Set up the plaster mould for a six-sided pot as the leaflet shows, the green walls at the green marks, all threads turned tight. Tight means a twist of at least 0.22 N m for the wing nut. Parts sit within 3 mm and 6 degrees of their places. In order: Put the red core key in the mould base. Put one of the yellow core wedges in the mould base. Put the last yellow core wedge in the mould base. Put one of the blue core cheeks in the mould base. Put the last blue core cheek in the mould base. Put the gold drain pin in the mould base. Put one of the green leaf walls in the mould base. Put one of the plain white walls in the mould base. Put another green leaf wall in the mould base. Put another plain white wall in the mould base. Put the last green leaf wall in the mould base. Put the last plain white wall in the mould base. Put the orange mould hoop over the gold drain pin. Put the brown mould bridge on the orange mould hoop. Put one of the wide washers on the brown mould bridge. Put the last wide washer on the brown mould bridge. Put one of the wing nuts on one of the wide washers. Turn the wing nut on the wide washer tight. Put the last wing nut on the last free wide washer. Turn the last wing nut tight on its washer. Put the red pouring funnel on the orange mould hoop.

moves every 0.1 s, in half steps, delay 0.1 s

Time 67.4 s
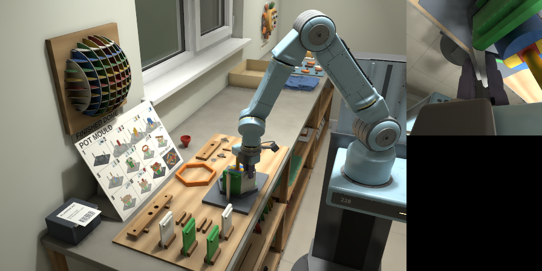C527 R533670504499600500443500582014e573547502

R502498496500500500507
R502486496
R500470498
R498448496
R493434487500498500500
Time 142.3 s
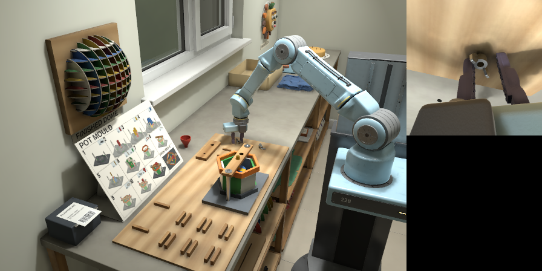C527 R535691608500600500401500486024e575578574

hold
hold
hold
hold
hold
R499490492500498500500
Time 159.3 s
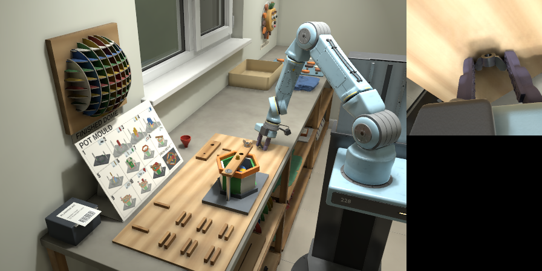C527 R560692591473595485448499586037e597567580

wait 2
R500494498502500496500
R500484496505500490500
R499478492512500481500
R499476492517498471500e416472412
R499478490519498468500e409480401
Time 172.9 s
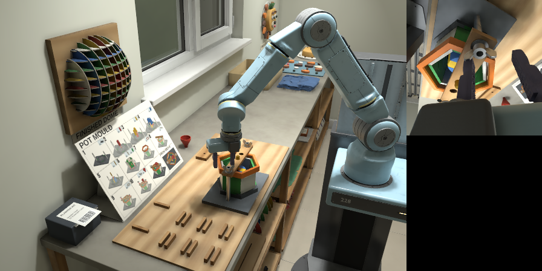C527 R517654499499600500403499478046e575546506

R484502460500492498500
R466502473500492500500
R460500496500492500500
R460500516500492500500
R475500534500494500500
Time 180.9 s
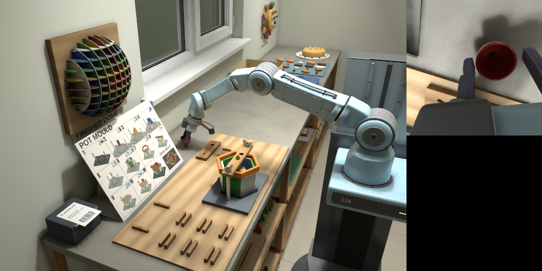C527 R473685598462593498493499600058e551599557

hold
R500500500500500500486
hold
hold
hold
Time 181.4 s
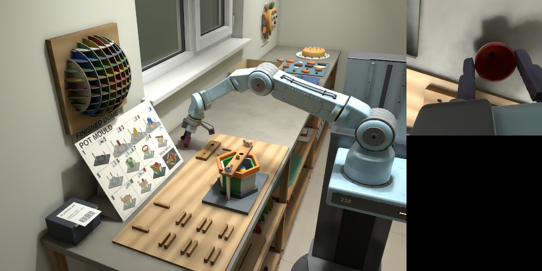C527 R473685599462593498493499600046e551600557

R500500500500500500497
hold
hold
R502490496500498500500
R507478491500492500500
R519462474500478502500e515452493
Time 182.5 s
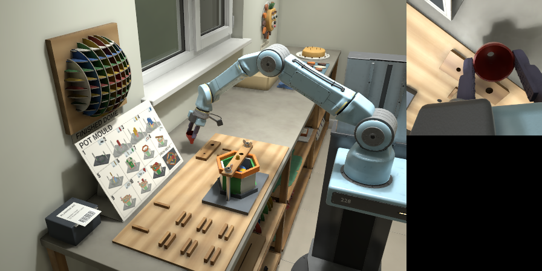C527 R484672585466592484455499589046e559580556

R577452403498418498500
R579452407500420500500
R579452407500422500500
R579452407498420498500
R579452409498420498500
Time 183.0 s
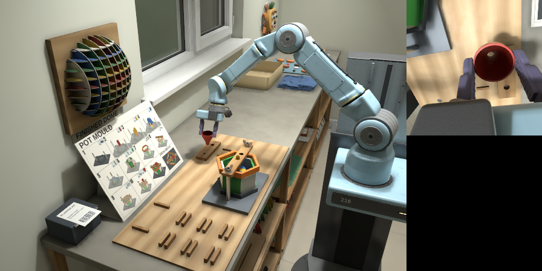C527 R505659559486593466406498535046e573561553

R579452411500420498500
R579454411500422498500
R572462416500426498500
R558480433500440500500
R545496450498454500500
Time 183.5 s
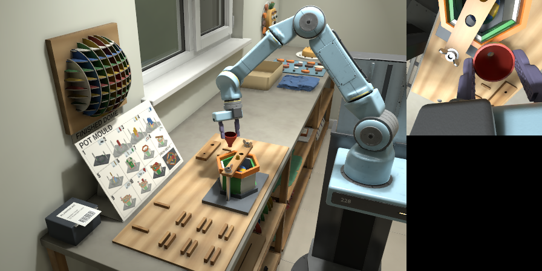C527 R526646536513593466407499464046e583548543

R527510470498472498500
R511514487500488498500
R502510496
hold
R500502500
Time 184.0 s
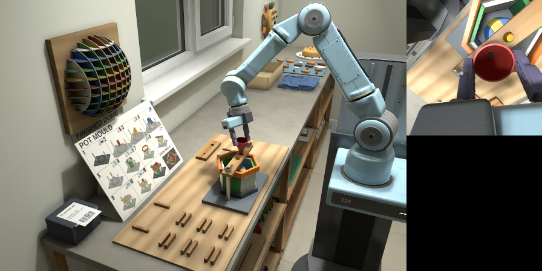C527 R533648528520593470418500443046e584546541

hold
hold
R500502500
R500508500500500498500
R502514500
R500520500
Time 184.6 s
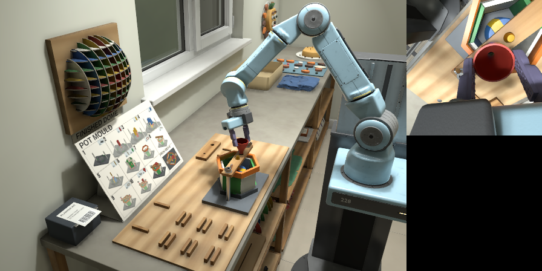C527 R533649528521593470418500443046e583547541

R500520500
R500516500
R500508500
hold
hold
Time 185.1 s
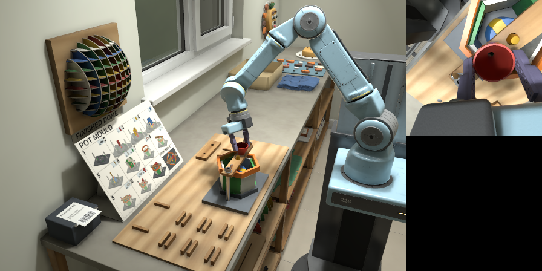C527 R533653528521593470418500443046e581549542

R502502502500500500510
R504500502
R502492502
R500478502502500502500
R500460500504500502500
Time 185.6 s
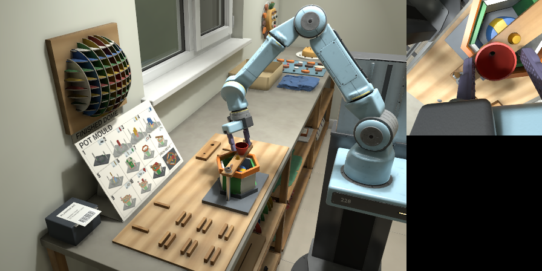C527 R533652529521593470418500443056e582548542

R504444500506500503516
R508428499508500505500
R514418499509500507500
R516424500509500507500
R516440500508500505500
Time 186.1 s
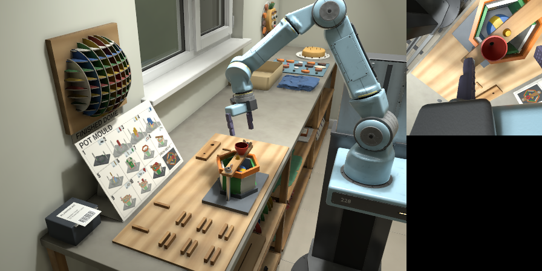C527 R535634529516596476418500443072e592539535

R512458501506500503500
R508474501504500502500
hold
R502498500
hold
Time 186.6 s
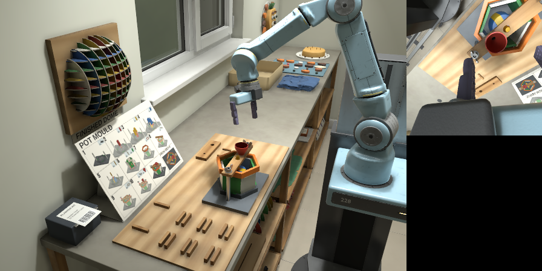C527 R538625529514597480418500443072e601534529

hold
hold
hold
hold
hold
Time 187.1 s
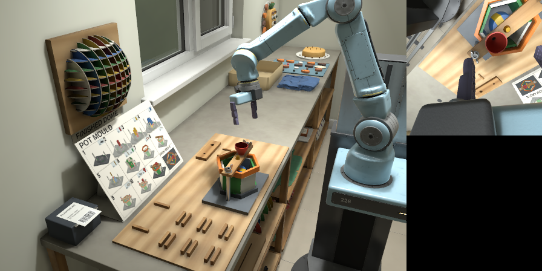C527 R538625529514597480418500443072e601534529

hold
hold
hold
hold
hold
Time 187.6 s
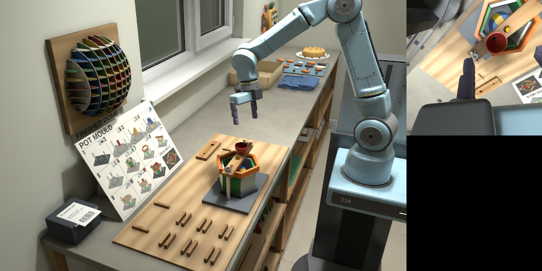C527 R538625529514597480418500443072e601534529

done
